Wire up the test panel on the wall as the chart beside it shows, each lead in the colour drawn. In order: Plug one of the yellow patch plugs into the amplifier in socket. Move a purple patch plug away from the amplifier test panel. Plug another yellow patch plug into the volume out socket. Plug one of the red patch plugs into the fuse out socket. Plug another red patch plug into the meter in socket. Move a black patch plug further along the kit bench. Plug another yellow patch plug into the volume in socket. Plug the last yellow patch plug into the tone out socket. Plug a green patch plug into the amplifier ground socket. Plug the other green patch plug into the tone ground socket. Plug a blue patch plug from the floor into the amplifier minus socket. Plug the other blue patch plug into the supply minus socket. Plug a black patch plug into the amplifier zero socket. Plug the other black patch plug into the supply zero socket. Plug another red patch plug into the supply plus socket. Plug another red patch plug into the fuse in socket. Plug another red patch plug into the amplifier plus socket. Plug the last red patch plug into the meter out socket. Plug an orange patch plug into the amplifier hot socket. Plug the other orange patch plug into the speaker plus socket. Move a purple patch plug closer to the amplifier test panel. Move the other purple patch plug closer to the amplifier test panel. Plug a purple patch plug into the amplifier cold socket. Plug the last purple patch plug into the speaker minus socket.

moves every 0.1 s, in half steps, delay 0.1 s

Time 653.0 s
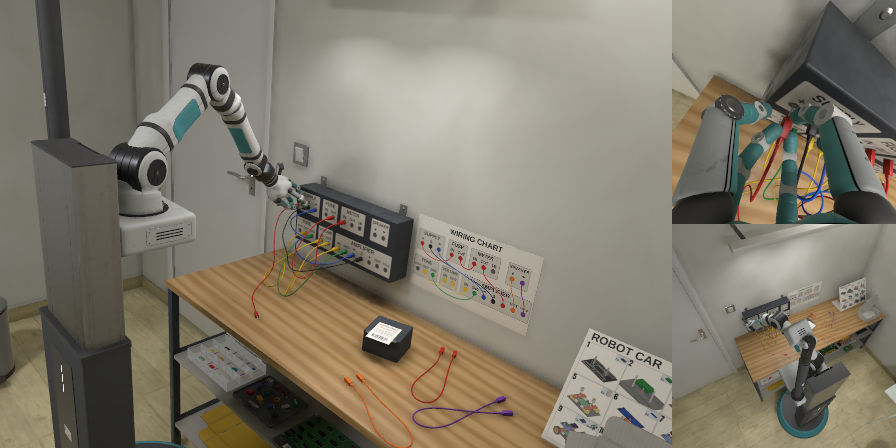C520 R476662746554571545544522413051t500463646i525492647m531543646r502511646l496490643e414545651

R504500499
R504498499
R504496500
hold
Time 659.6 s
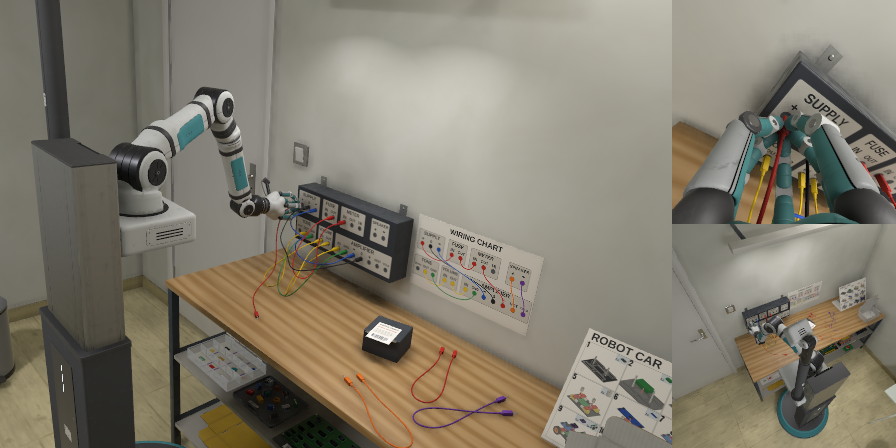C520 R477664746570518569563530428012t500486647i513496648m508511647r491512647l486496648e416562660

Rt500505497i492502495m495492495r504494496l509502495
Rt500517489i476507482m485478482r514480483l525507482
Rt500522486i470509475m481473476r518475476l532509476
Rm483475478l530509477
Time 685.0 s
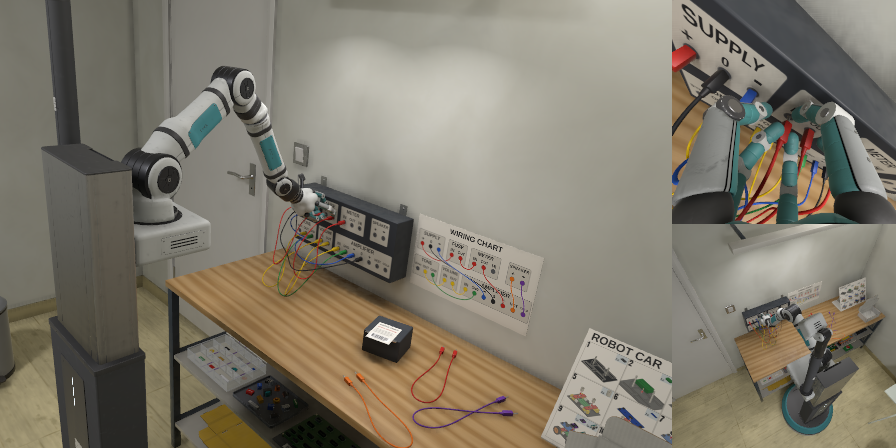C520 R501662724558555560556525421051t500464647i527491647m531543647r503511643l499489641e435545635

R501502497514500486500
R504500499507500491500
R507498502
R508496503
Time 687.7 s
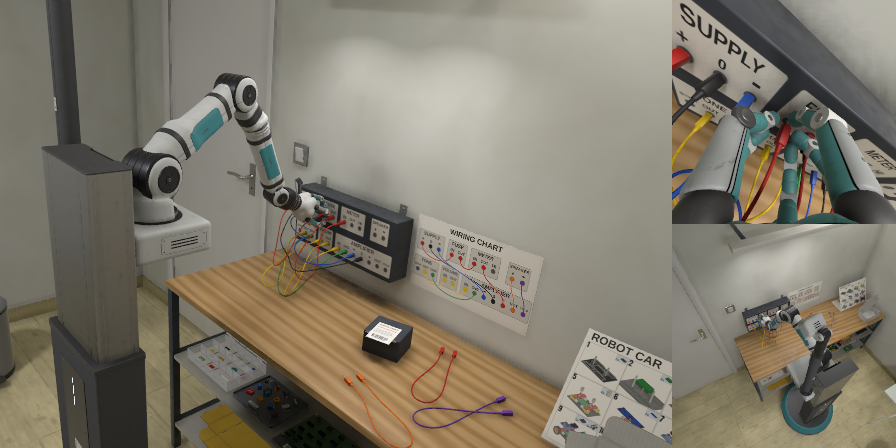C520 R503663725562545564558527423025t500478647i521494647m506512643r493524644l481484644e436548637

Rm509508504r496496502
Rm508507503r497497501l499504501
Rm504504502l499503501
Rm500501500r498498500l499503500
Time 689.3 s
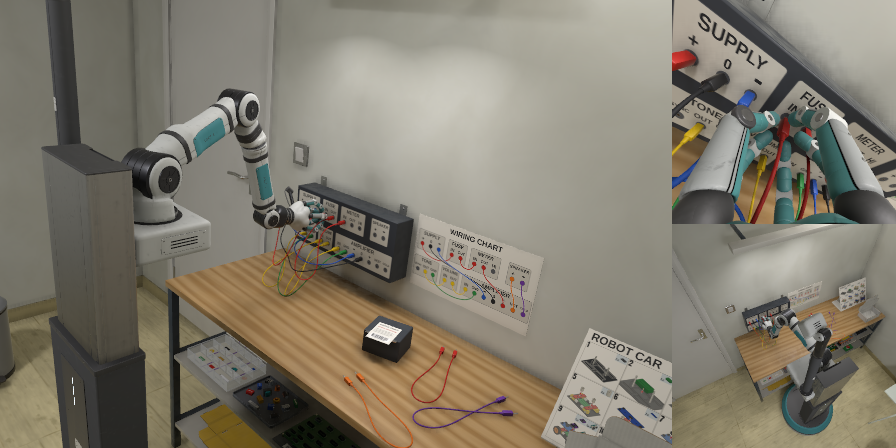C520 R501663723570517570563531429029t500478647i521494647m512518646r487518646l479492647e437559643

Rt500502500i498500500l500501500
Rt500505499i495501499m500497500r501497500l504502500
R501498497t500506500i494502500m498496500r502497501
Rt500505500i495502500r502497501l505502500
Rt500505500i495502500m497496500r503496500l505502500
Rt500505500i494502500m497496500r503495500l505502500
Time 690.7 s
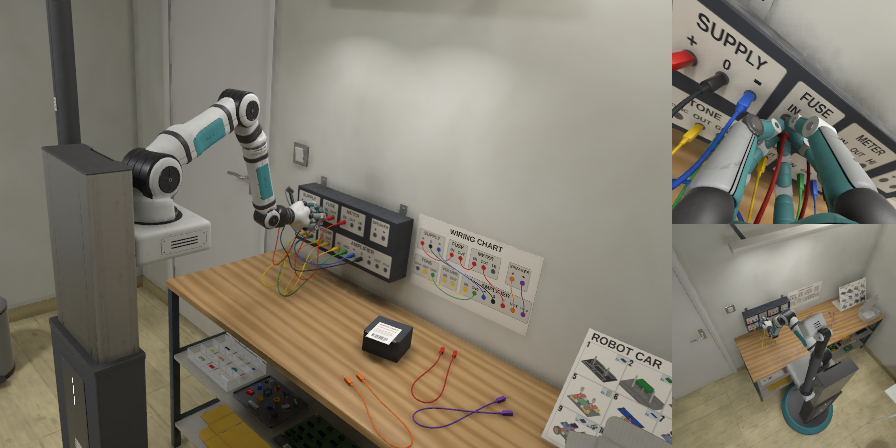C520 R501663723570517570563531429008t500489646i511497647m506510646r492511646l489498646e437560643

hold
hold
R505498502l537509467
R512498510
R518498514
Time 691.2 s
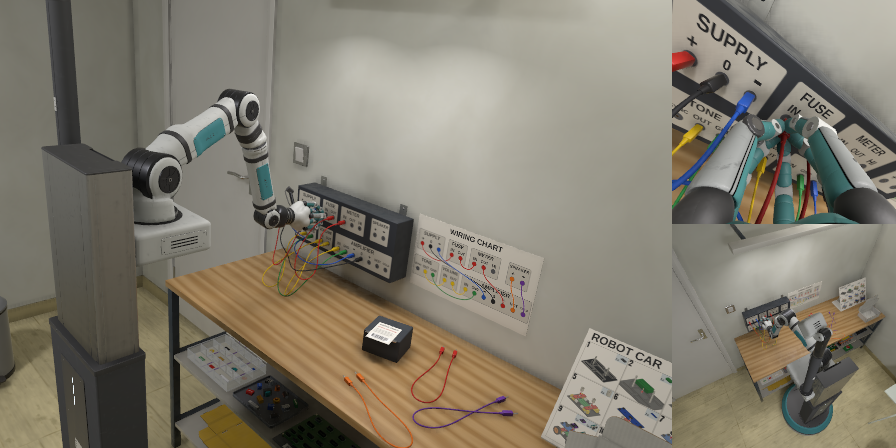C520 R501663724570517570563531429007t500490646i510498646m506510645r492510646l489498646e437560643

R521498516
R522498518m479469466r524468465l537510465
R518498514
R521498516
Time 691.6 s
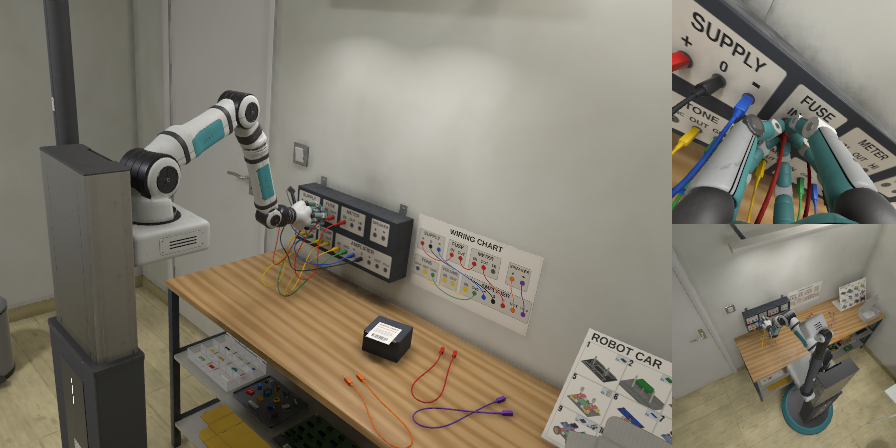C520 R503663725570517569563530429007t500490646i510498646m505510645r492510646l489498646e438561643

hold
hold
R514498510
R508498503
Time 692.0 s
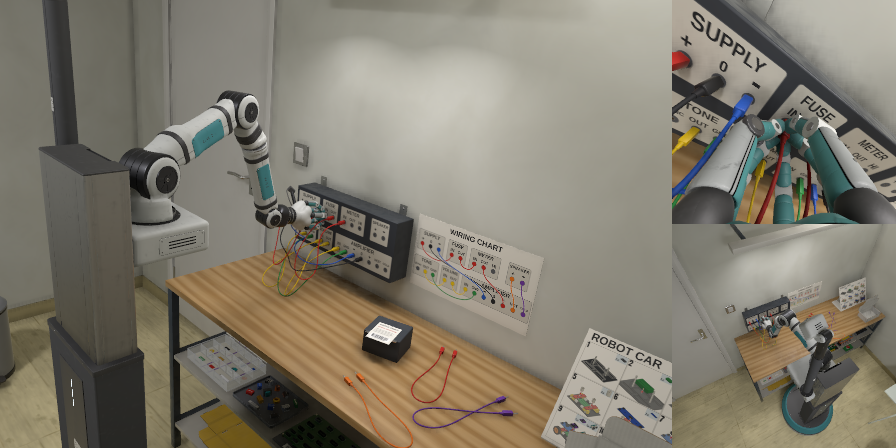C520 R503663725570517569563530429007t500490646i510498646m505510645r492510646l489498646e438561643

R501498497
R497498493
hold
hold
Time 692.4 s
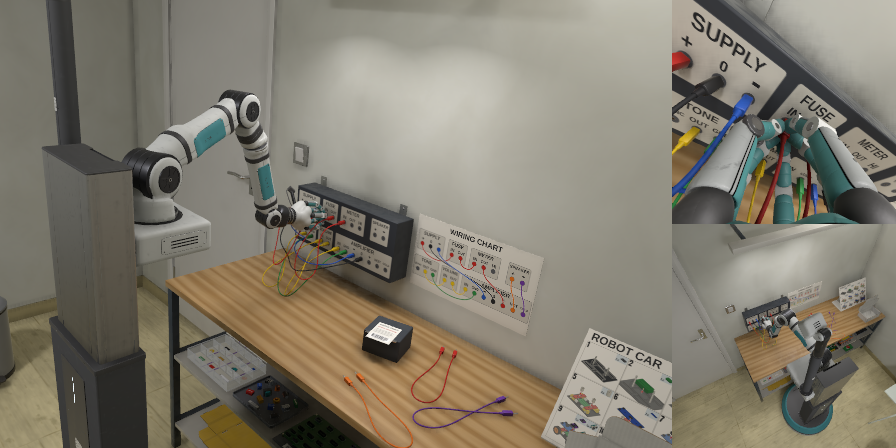C520 R502663724570517570563531429007t500490646i510498646m505510645r492510646l489498646e438560643

R500498496t500523484i468510474m483475476r519474476l530508476
R501498497t500508495i488504493m494490493r507490493l511503493
Rt500499500i500500501m501500500r501500500l501500500
R498498494i501500500r500501500l499500500
R485498482t500500499m500500499
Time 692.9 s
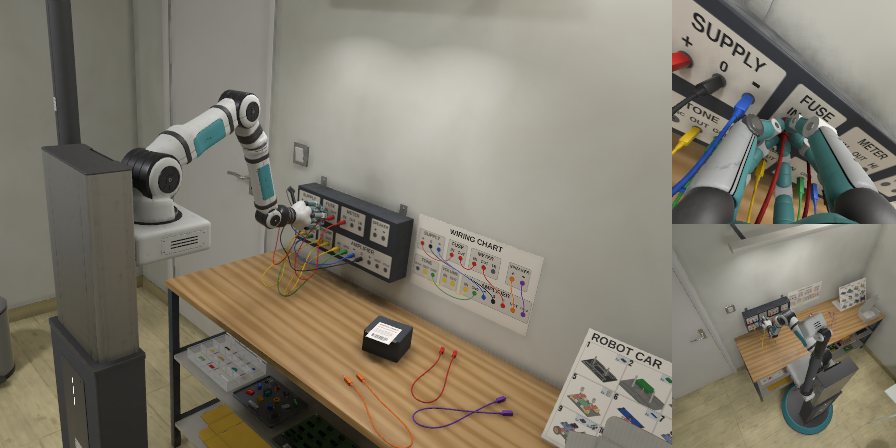C520 R502663724570517570563531429011t500487646i512497648m507511646r491512647l487497647e437560643

R468496467t500500499i500500499m500500499r500500499l500500499
R454488451495500504500t500498499i501499498m501502499r498501499l498499499
R445478444493502509500t500493500i507497499m504505500r496505500l494497500
R444466442488502513500t500490501i510496500m507508501r494508500l491496500
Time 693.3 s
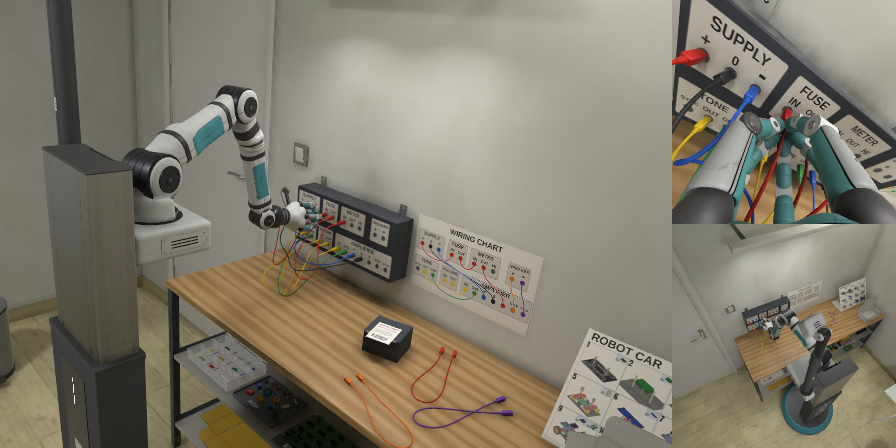C520 R494662716569520569563530428013t500486646i513497646m507512645r490512646l486497646e433552641

R448460447483500517500t500488501i512496501m508510502r493510501l487495501
R460464457485500516500t500490501i511496501m507509502r494509501l489496501
R472474470489500511500t500493500r497505500l493497500
R485486484494500507500m503503500r499502500l497499500
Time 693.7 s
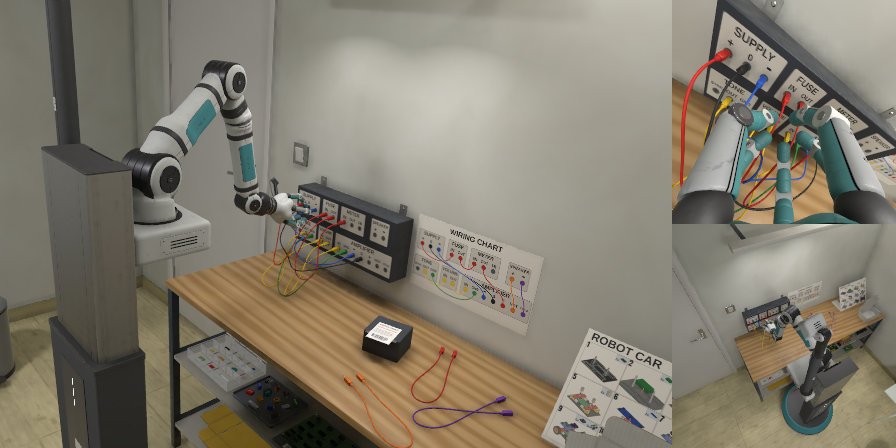C520 R484655706567535566559529425039t500473647i525492647m515522647r483523647l473492647e427537633

hold
hold
hold
R501476497
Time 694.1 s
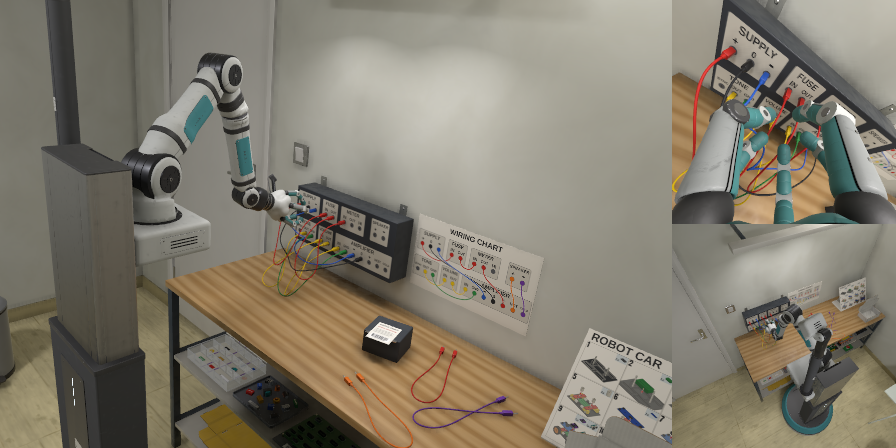C520 R483655705566538565558529424043t500471646i528491647m517524647r483523647l472491646e426535632

R500456496
R500450496
R499458498
R499476498
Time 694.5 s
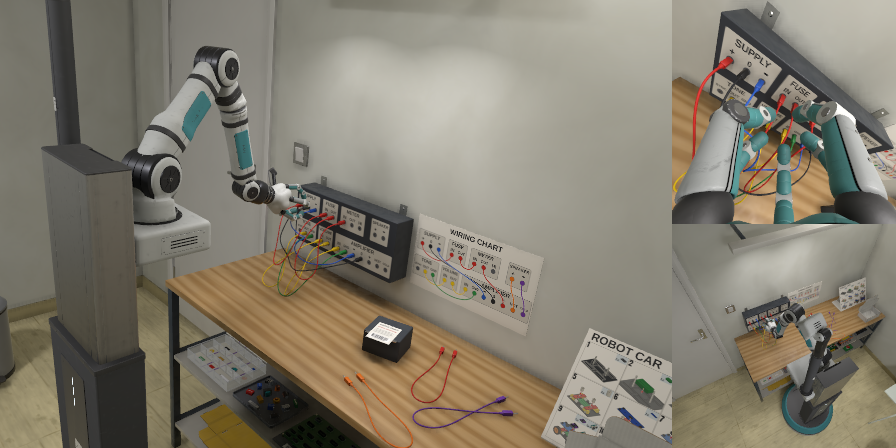C520 R483646705566537565559529424043t500471646i528491647m517524647r483523647l472491646e423529626

hold
R501498497
hold
hold
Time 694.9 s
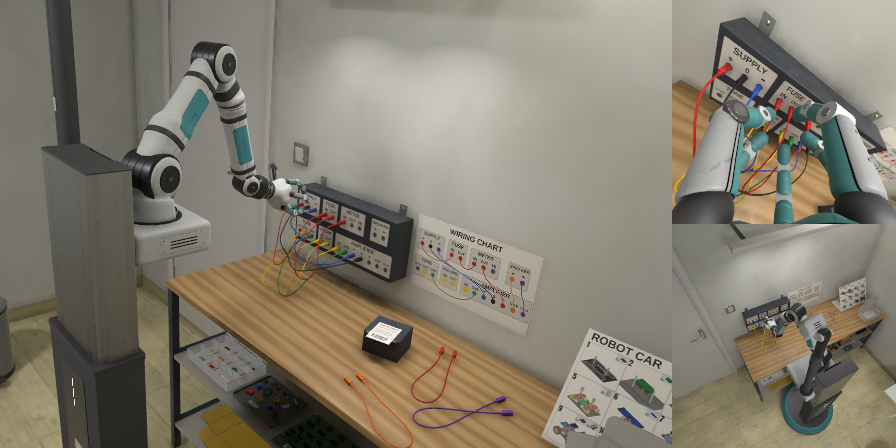C520 R483645705566538565558529424043t500471646i528491647m517524647r483523647l472491646e423528626

hold
B500497500
B500487500
B500473500
B500460501
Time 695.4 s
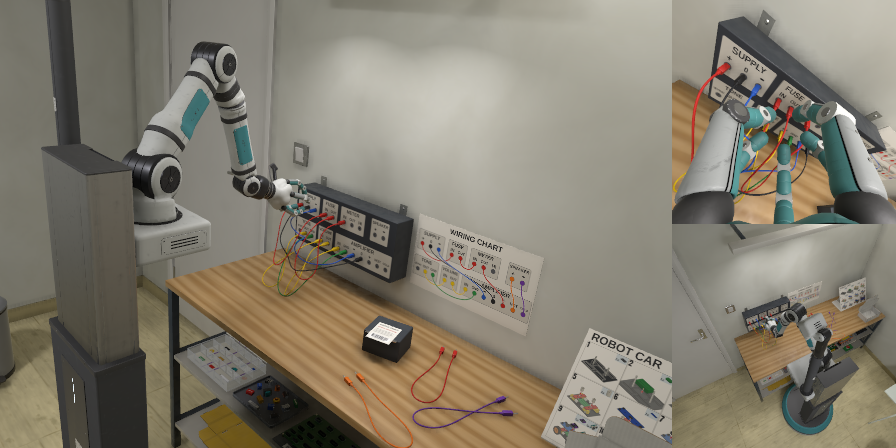C520 R485645703566538565559529424043t500471646i528491647m517524647r483523647l472491646e427528622

B500450501
B500443501
B500441501
B500442501
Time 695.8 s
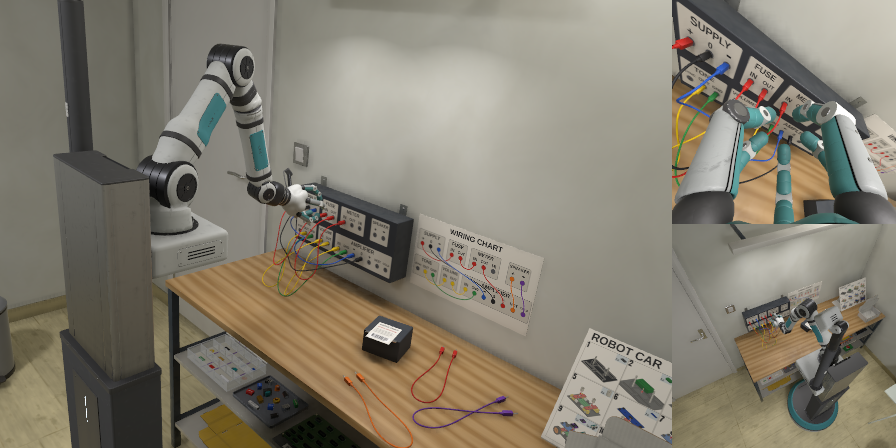C520 R502644686566537565559529424043t500471646i528491647m517524647r483523647l472491646e444528604

B500446500
B500454500
B500465501
B500478501
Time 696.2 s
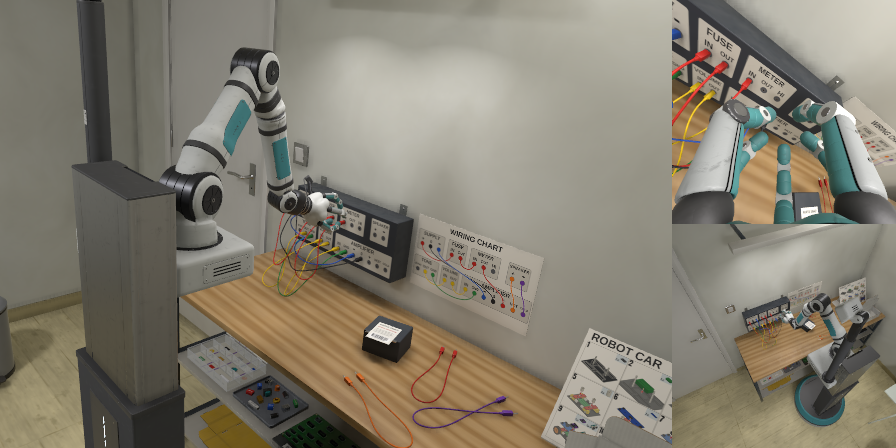C520 R518644670565537566559529425043t500471646i528491647m517524647r483523647l472491646e459528590

hold
hold
hold
hold
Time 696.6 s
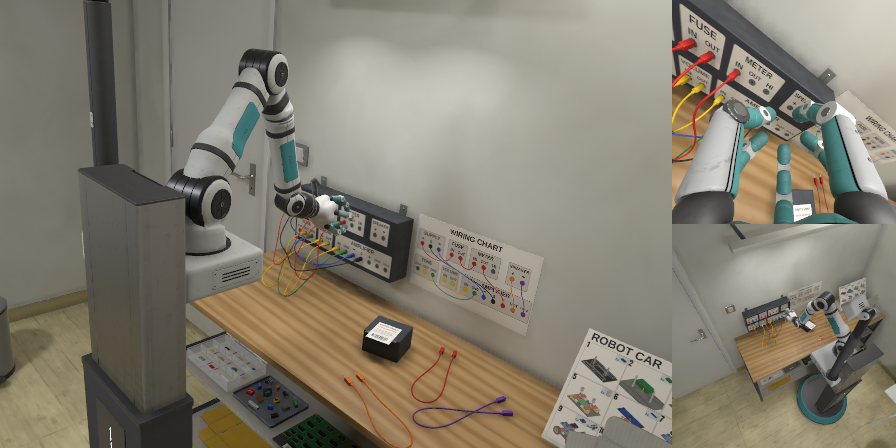C520 R519645668565537566559529425043t500471646i528491647m517524647r483523647l472491646e460528589

hold
hold
hold
hold
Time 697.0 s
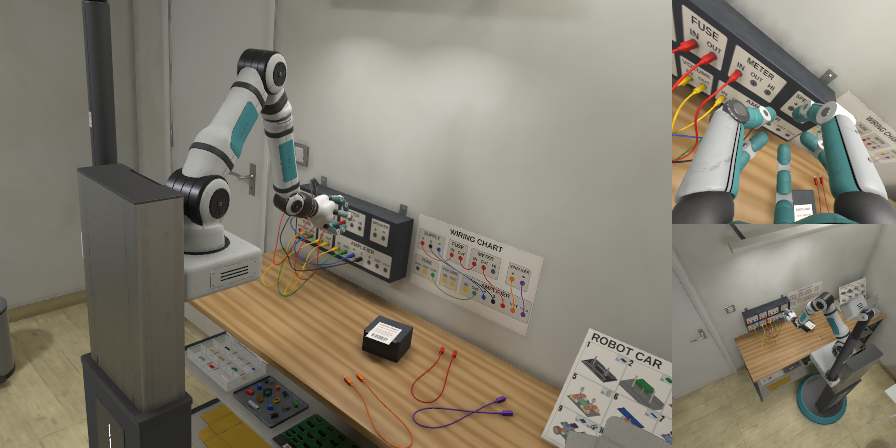C520 R519645668566537566559529425043t500471646i528491647m517524647r483523647l472491646e460528588

hold
R519506482501498502500
R542514463499494503500
R564524442498492505500
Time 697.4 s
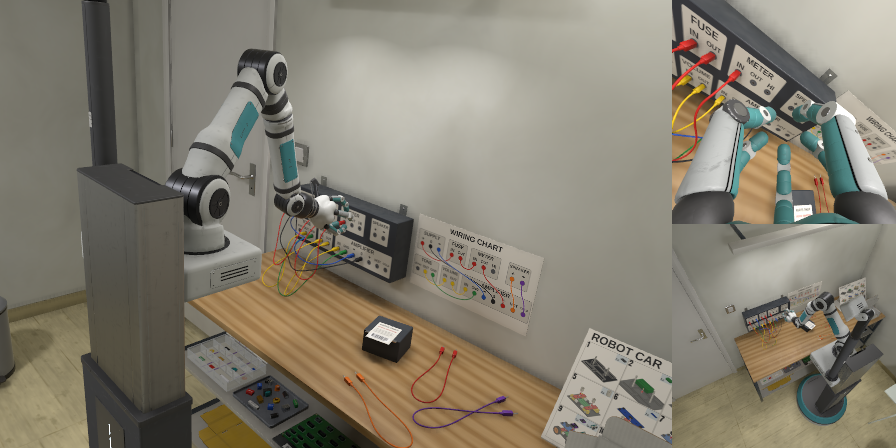C520 R522646666564538566560529425043t500471646i528491647m517524647r483523647l472491646e464529587

R576532431497490510500
R585542421498490511500
R588548416498490511500
R587554414498488511500
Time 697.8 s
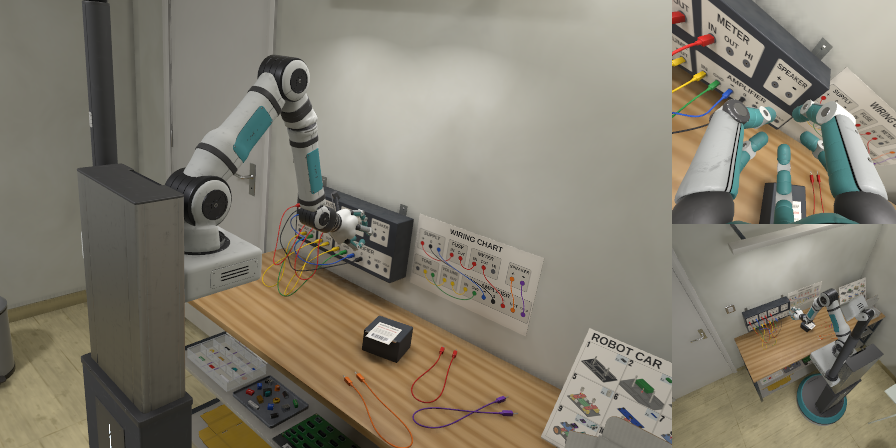C520 R540654651557544570563532429043t500471646i528491647m517524647r483523647l472491646e481533579

R586556416497488510500
R587560418495488510500
R585564419495486510500
R583568420494484507500
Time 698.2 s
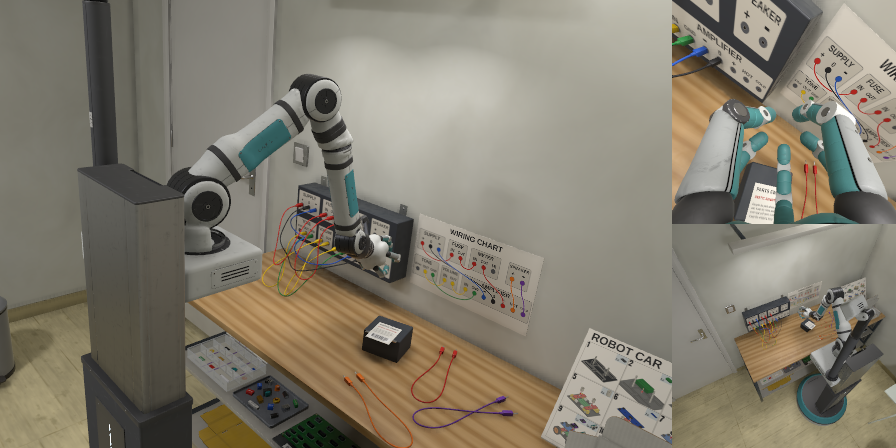C520 R559668633546550573566536434043t500471646i528491647m517524647r483523647l472491646e500544567

R579570421493484505500
R578572423493484503500
R577574426489482500500
R575576427487482499500
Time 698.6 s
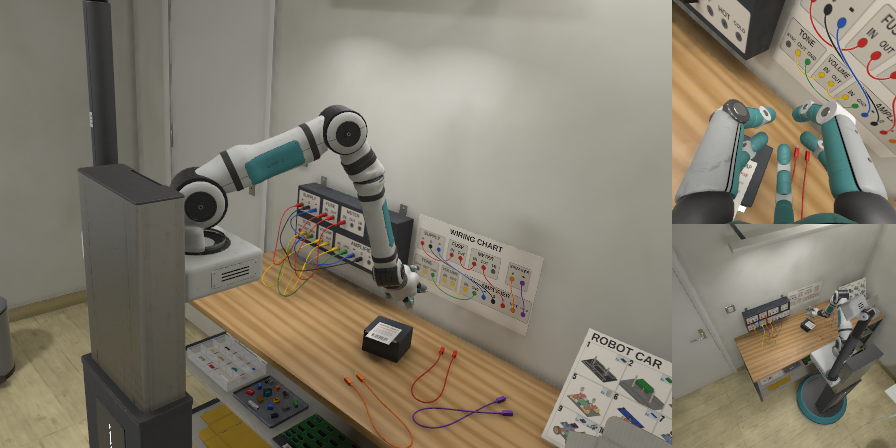C520 R577685616535555576573535441043t500471646i528491647m517524647r483523647l472491646e514561555

R570576431486482497500
R556570440485484495500
R544562453487488494500
R527544470492492495500
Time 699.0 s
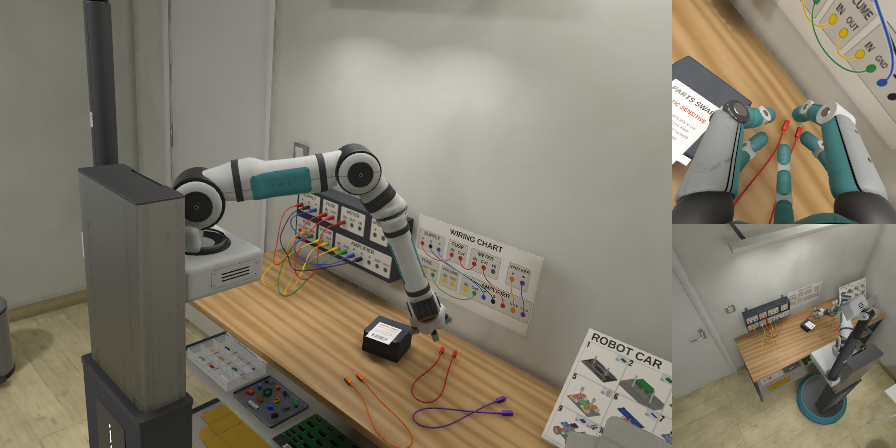C520 R592702602526562574581527448043t500471646i528491647m517524647r483523647l472491646e521579546

R513528484495496498500
R503512492
hold
R498496501
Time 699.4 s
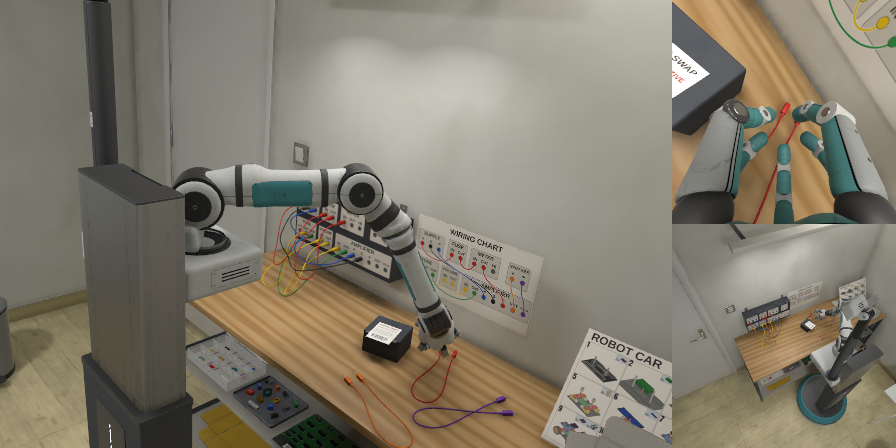C520 R595708598525564573583524450043t500471646i528491647m517524647r483523647l472491646e522584545

hold
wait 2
R496496501
R497496503
hold
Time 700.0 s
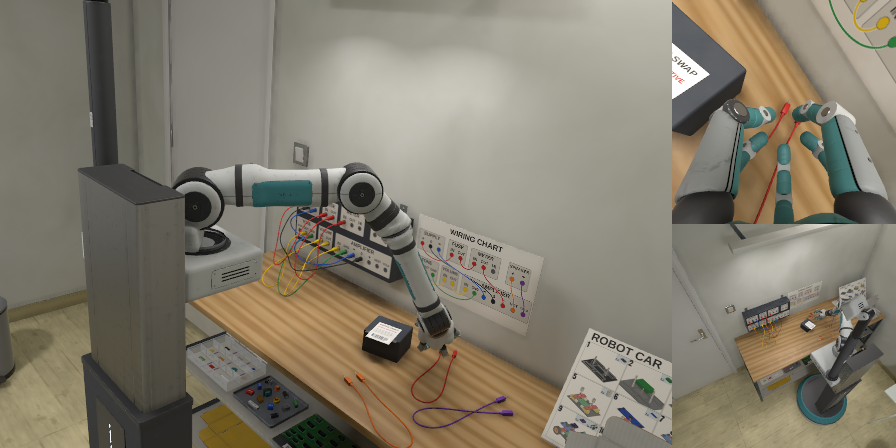C520 R595707599525564573583524450043t500471646i528491647m517524647r483523647l472491646e521583546

hold
hold
R504506509
R511516524499502498500
R520526537499504498500
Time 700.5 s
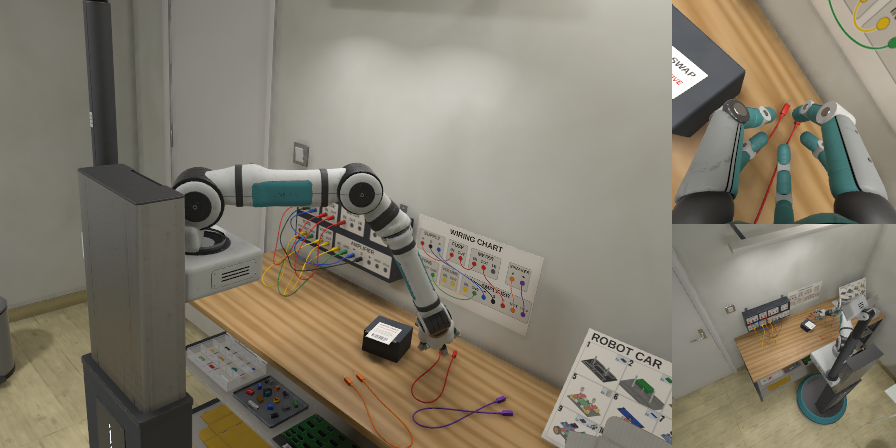C520 R596709600525564572583524450043t500471646i528491647m517524647r483523647l472491646e521586547

R525532544500504500500
R527534548500504500500
R526534546500506500500
R520530537
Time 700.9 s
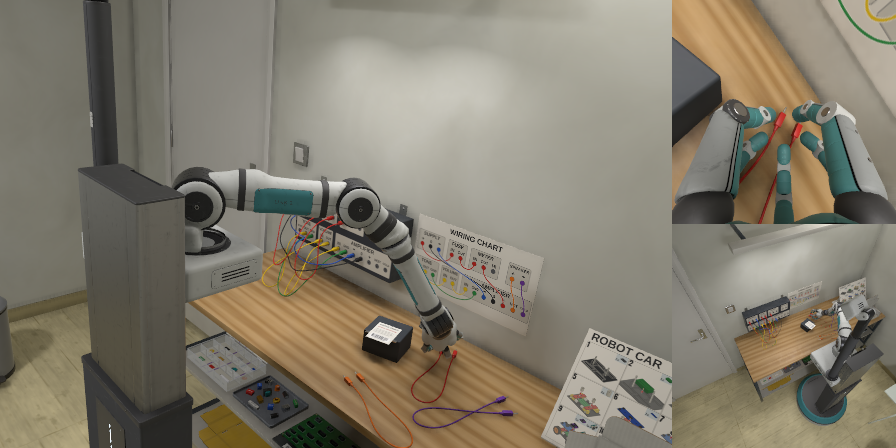C520 R602716611527564571581524447043t500471646i528491647m517524647r483523647l472491646e521599553

R514528527
R508524516499502498500
R503520507
R499514503
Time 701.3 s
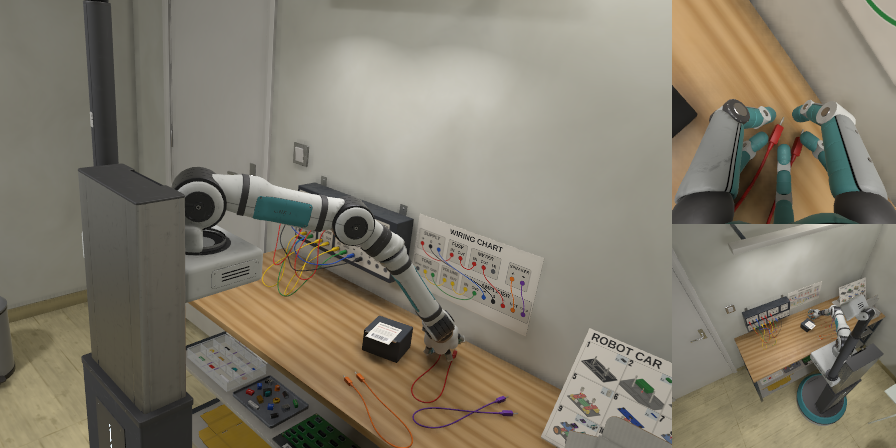C520 R605723616529565571580524446043t500471646i528491647m517524647r483523647l472491646e519608555

R498510501
Rl498500501
hold
Rr497502501
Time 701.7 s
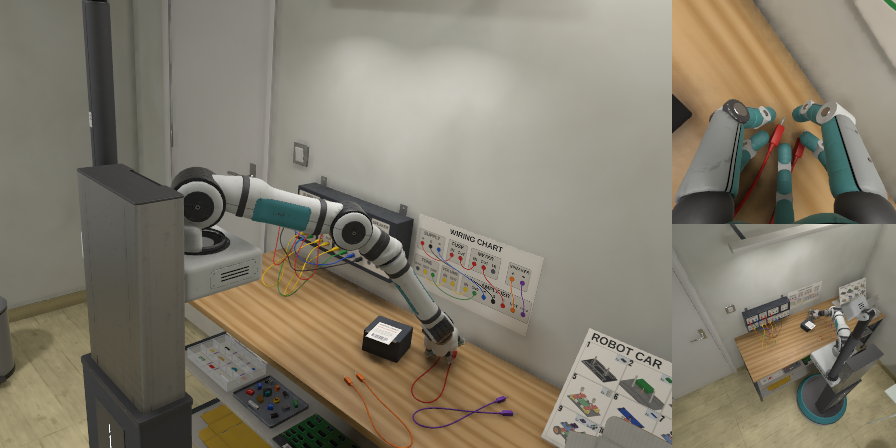C520 R605724616529565570580523445041t500471646i528491647m517524647r485522646l475490646e519610555

Rl496501501
Rt500493500i507498500m504506500r505491501l510505501
hold
hold
Rm502502500r501496501l502503501
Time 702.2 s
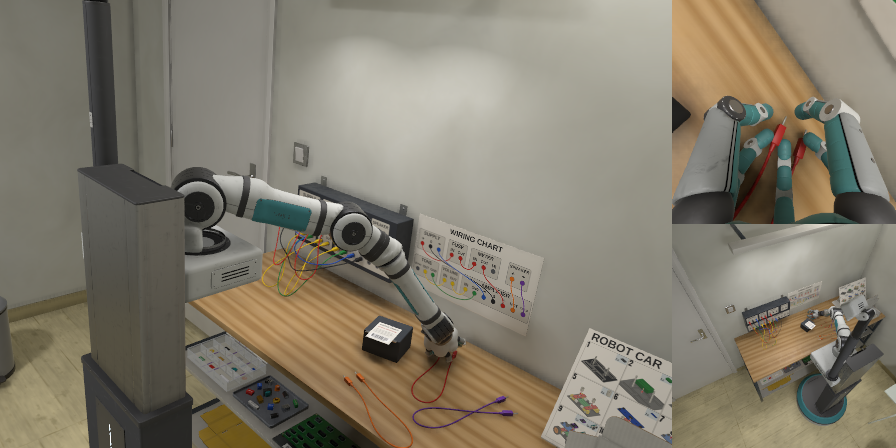C520 R605725616529565570580523445045t500464646i534489647m521529647r490516648l482493648e519610555

Rr499496501l501504501
Rl502505501
Rr500495500l503505500
hold
hold
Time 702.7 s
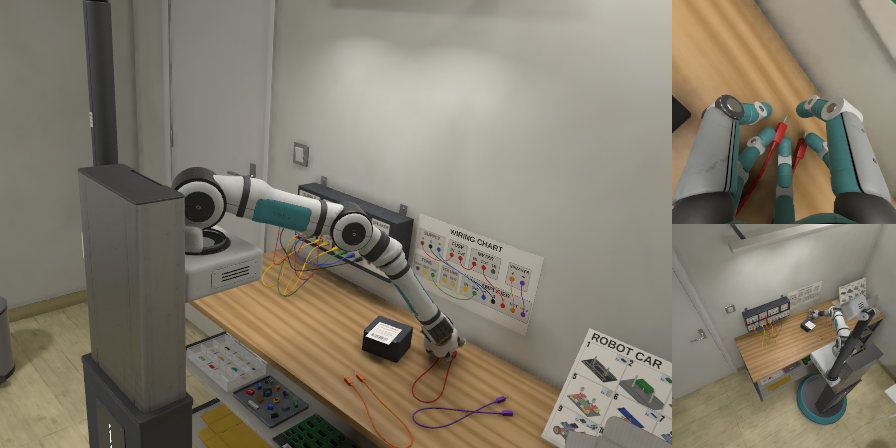C520 R605725616529565571580523445045t500464646i535489647m522530647r490516650l483493650e519610555

hold
Rr510483490l518507490
Rr511482488l519508488
Rr508484490l516508490
Rr499488495l506511495
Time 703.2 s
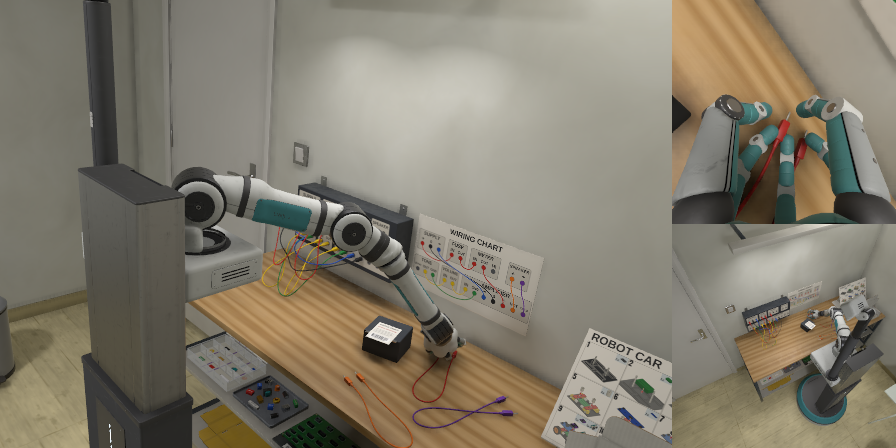C520 R605725616529565571580523445041t500464646i535489647m522530647r500512645l493490645e519610555

hold
hold
hold
hold
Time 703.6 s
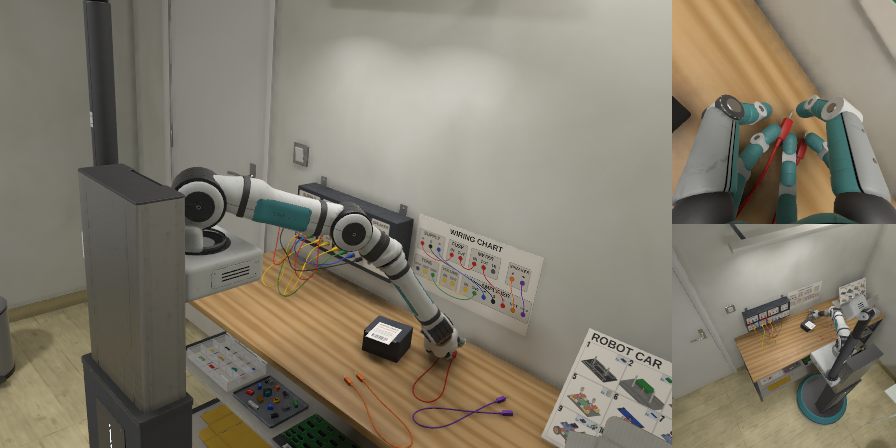C520 R605725616529565571580523445041t500464646i535489647m522530647r500512645l493490645e519610555

hold
R495476498
R494452496
R493428494
R491420493
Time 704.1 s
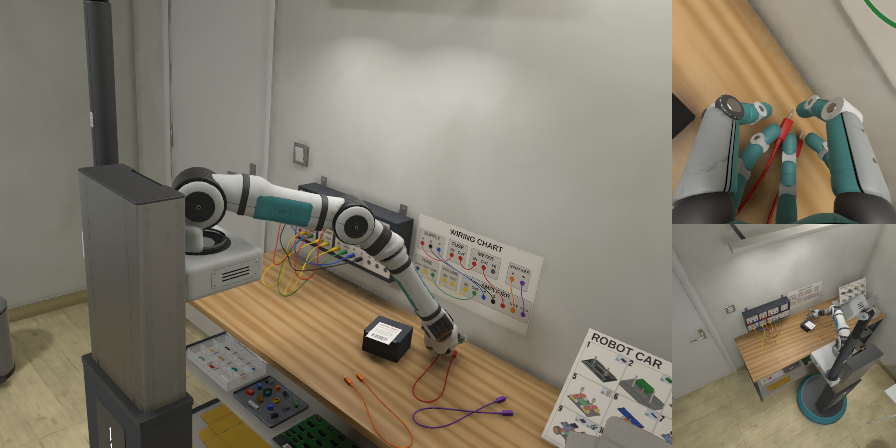C520 R605718616529565571580523445041t500464646i535489647m522530647r500512645l493490645e520599555

R492430495
R494452496
R497474497
hold
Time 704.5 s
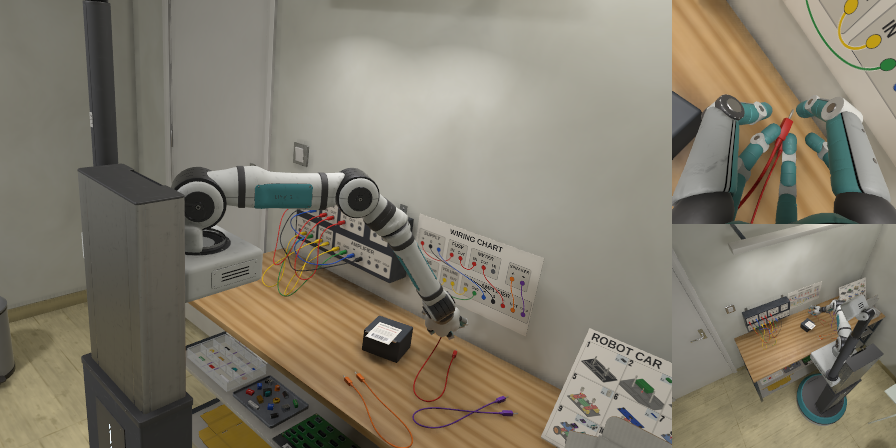C520 R604705615529565570580523445041t500464646i535489647m522530647r500512645l493490645e520587555

hold
hold
R497474497502502499500
R498446494504504499500
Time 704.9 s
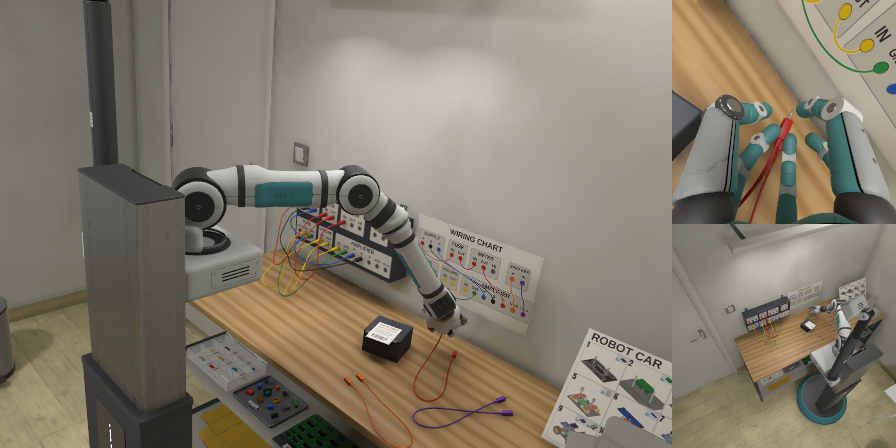C520 R603703614530564571580524445041t500464646i535489647m522530647r500512645l493490645e520585554

R498416490504506499500
R495398487504508499500
R493384488505510496500
R492378486506512493500
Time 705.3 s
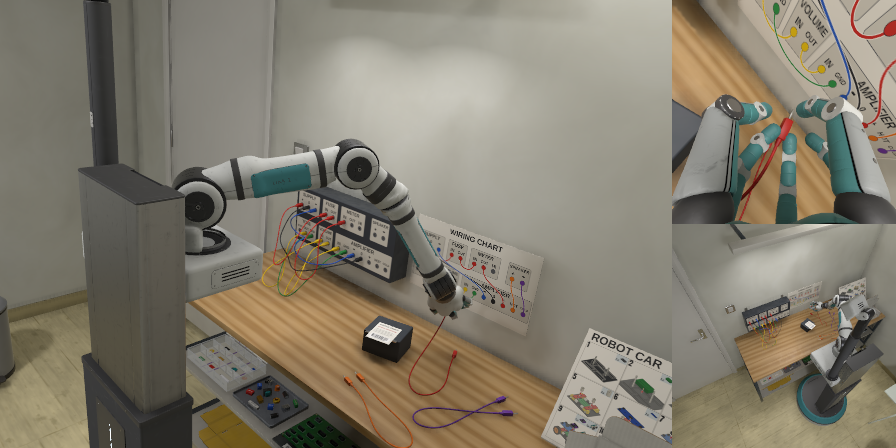C520 R603682612536561571577524441041t500464646i535489647m522530647r500512645l493490645e516566553

R492374486506512493500
R492374486507510491500
R492376486507510489500
R492376486507510489500
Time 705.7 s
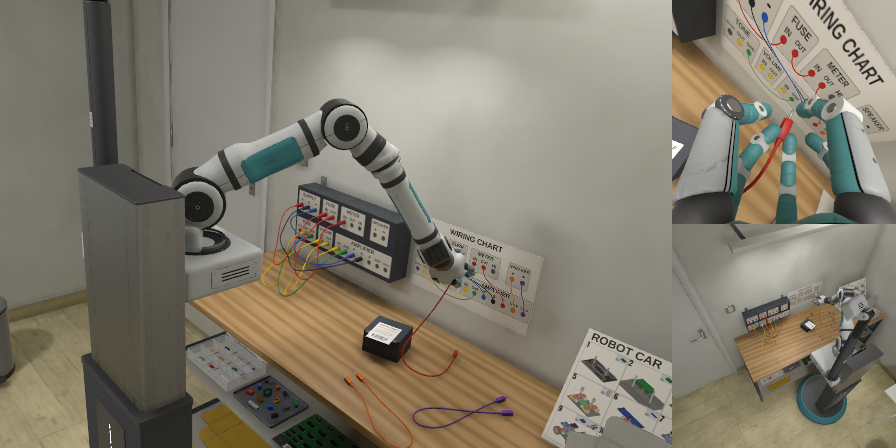C520 R602654608546555570573522435041t500464646i535489647m522530647r500512645l493490645e506544550

R492374486508510488500
R492376486508510486500
R492376486507510485500
R492376486509510484500
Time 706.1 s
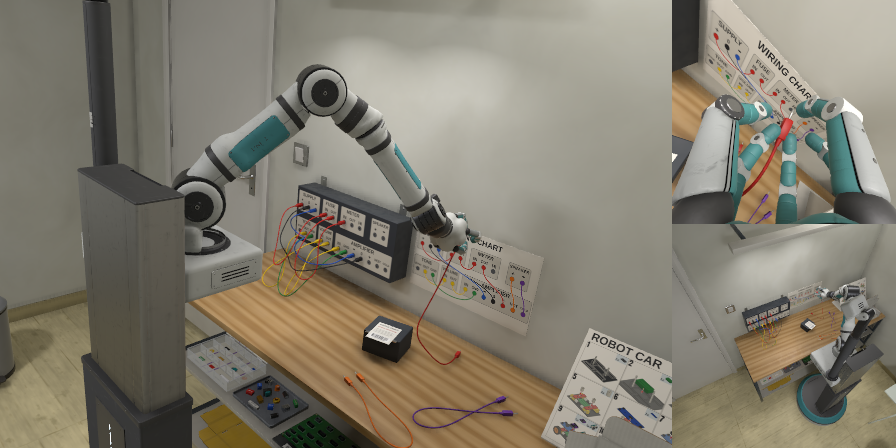C520 R601626605557545569569518430041t500464646i535489647m522530647r500512645l493490645e493528547

R494376485509510484500
R494376485509510484500
R492376484508510482500
R492378484510508481500
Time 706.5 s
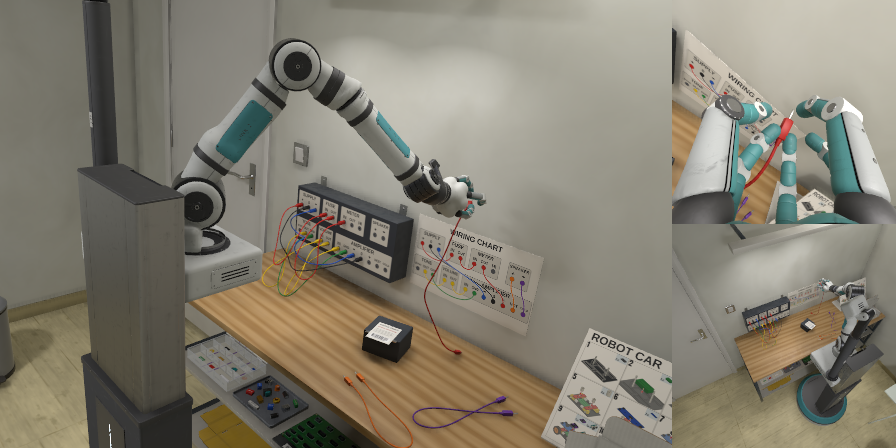C520 R600598602567533566566514426041t500464646i535489647m522530647r500512645l493490645e478517543

R489376487510508481500
R482378492510508481500
R467384502510506481500
R451396512509504484500
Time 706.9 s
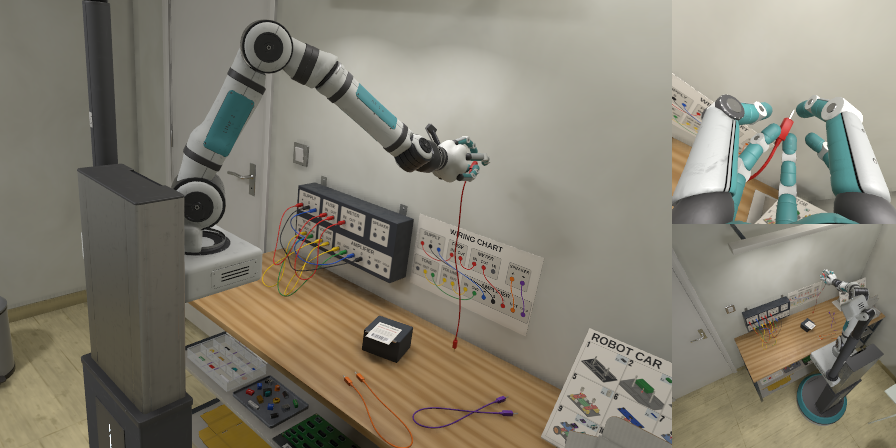C520 R596571601574518564563511424041t500464646i535489647m522530647r500512645l493490645e463510541

R430412524508500488500
R413432535510496492500
R402454546509492495500
R396472552507490497500
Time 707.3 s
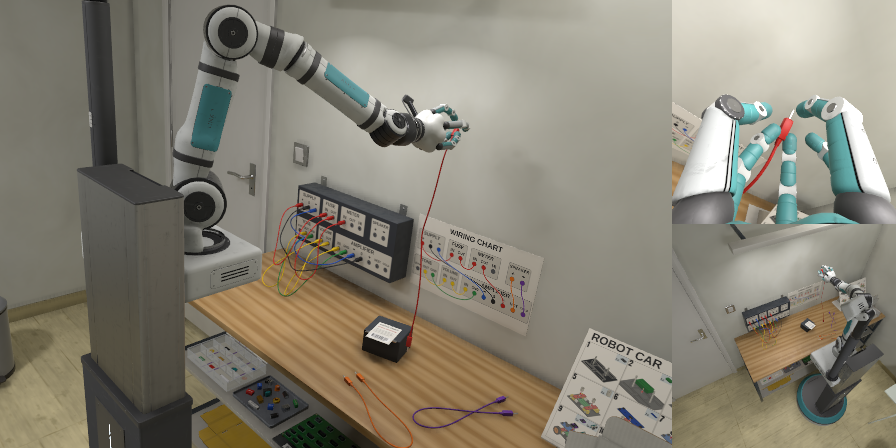C520 R578556608574508567566512426041t500464646i535489647m522530647r500512645l493490645e445506538

R393484556508488499500
R391490556511484500500
R391494556514480497500
R393496556518478496500
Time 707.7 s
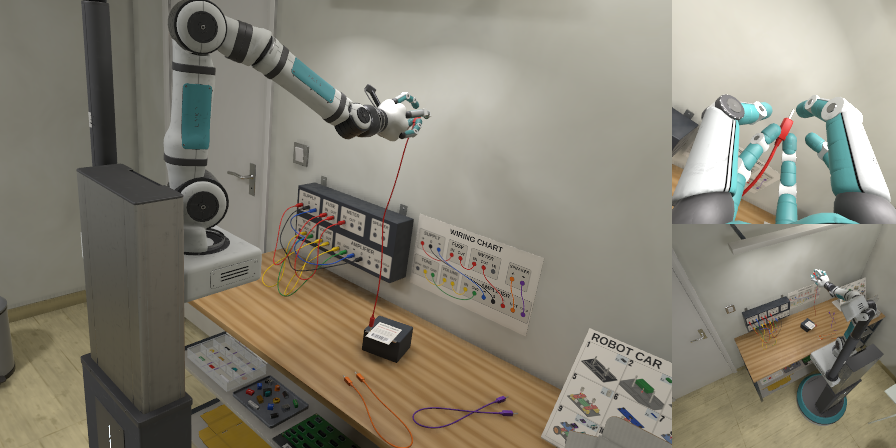C520 R553553621566502575574516434041t500464646i535489647m522530647r500512645l493490645e432505533

R393496557519474493500
R395494557519468488500
R395494555516466485500
R395494555511466483500
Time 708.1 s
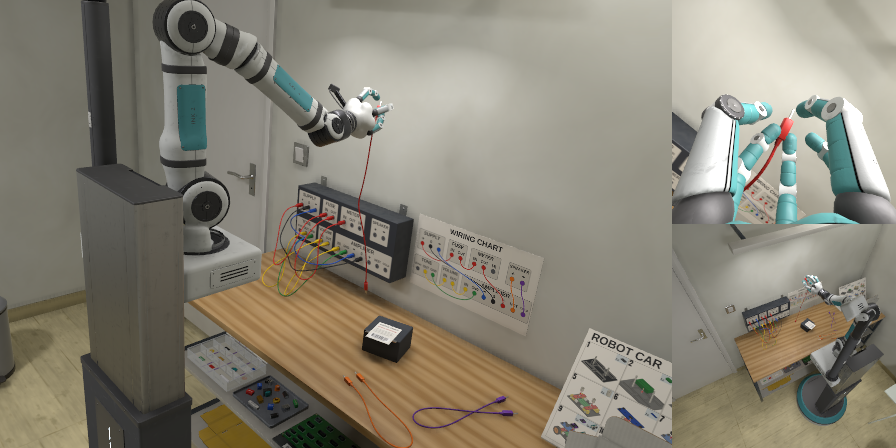C520 R529552634549486586587518454041t500464646i535489647m522530647r500512645l493490645e429505530

R393494556508466482500
R393496557505466485500
R396500559503470490500
R400508557500474494500
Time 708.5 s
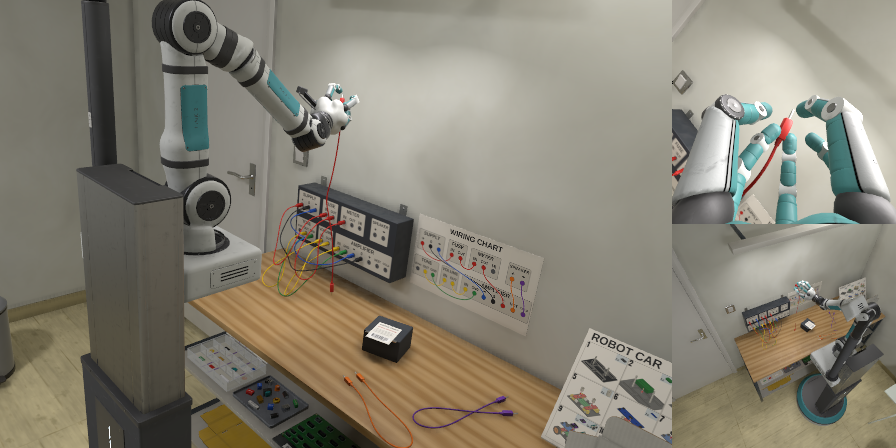C520 R504551647526479594597510476041t500464646i535489647m522530647r500512645l493490645e429505530

R412524555492482501500
R429542550482492509500
R455560539473504519500
R478572527465514526500
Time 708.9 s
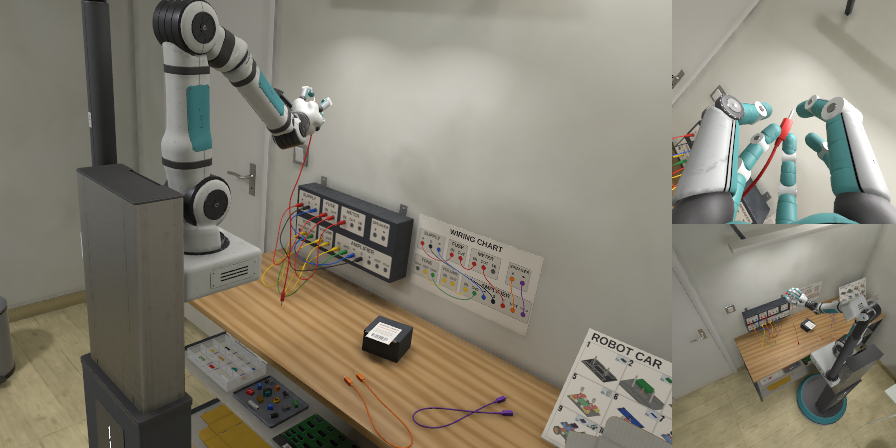C520 R488561658522492597597514480041t500464646i535489647m522530647r500512645l493490645e430505528

R497580514461520532500
R510584505460524536500
R517590500464522535500
R522598500468518529500
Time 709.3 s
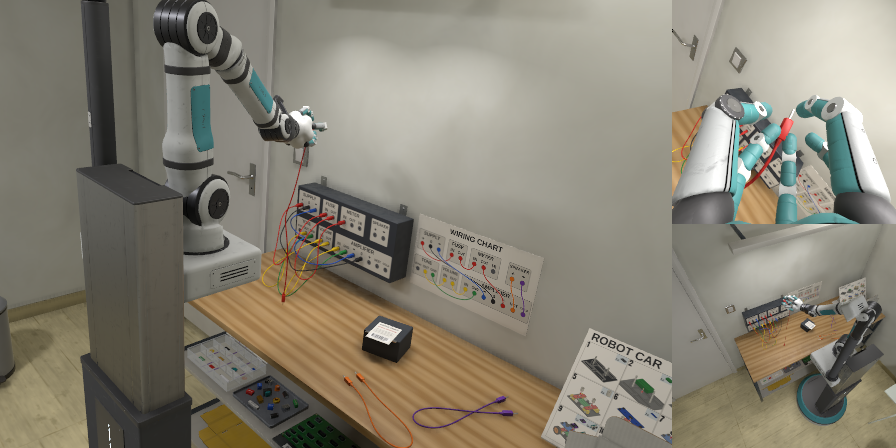C520 R489581661535527590586528458041t500464646i535489647m522530647r500512645l493490645e432505530

R530608501476516522500
R535614502484514515500
R537616501489514511500
R538616498492514507500
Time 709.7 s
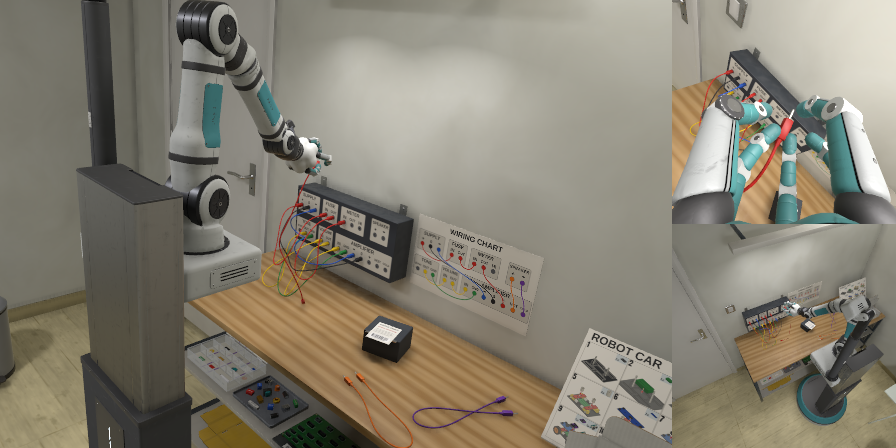C520 R496607662540544581577532445041t500464646i535489647m522530647r500512645l493490645e440506547

R537616497490514508500
R537614497488514507500
R538614498486514508500
R538616498484514508500
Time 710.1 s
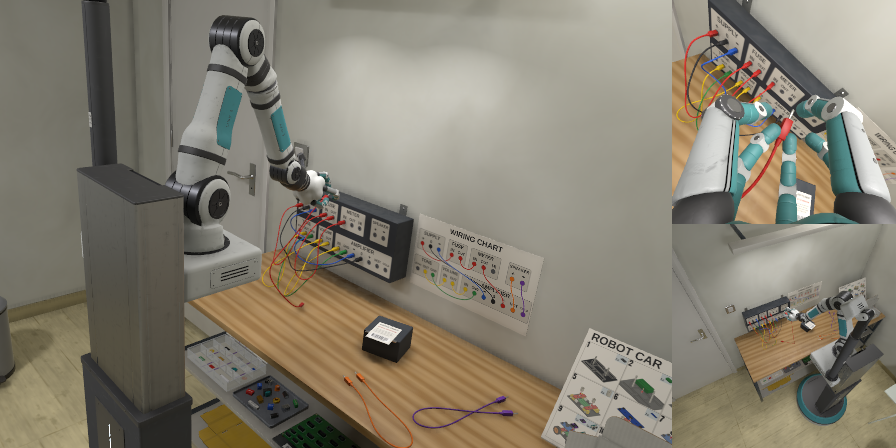C520 R505633662545553572569531434041t500464646i535489647m522530647r500512645l493490645e452514568

R536616499484514508500
R536614499486514508500
R536614499486514508500
R536612499486514508500
